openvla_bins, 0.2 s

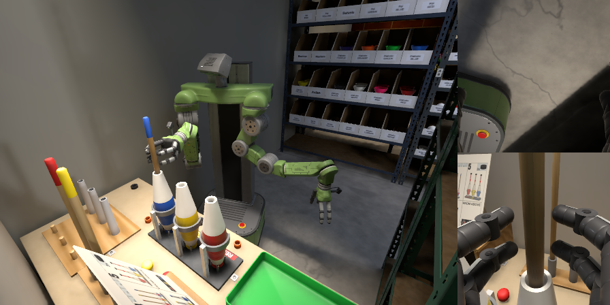R -264 16 827, -32 43 -84, -95 -10 31, 32, tips 18 -24 146, 18 24 146, -18 24 147, -18 -24 147. L 470 302 1183, 4 89 45, 1 45 -89, 126, tips 18 74 147, 18 -74 147, -18 -74 147, -18 74 147. Base. Camera 1341, -5 -89 -45

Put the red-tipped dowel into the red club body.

131 122 148 133 129 126 72 128 128 128 128 128 128 128 128 128 128 127 128 128 128 128 128 128 128 255 128 128 128 128 128 128 128 128 128 128 128 128 128 128 128
